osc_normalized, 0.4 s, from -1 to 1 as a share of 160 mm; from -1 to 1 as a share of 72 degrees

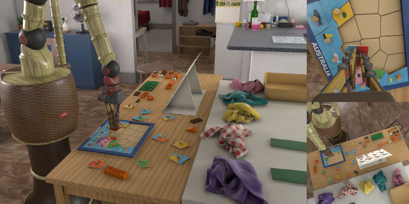R 482 93 69, 0 -1 -100, 99 15 0, 9. Base. Camera 1470 -808 725, -59 71 -38, 78 63 -3

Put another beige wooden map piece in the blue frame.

[-0.066, -0.007, -0.042, 0.002, -0.003, 0.088, 1.00, 0.000, 0.000, 0.000]
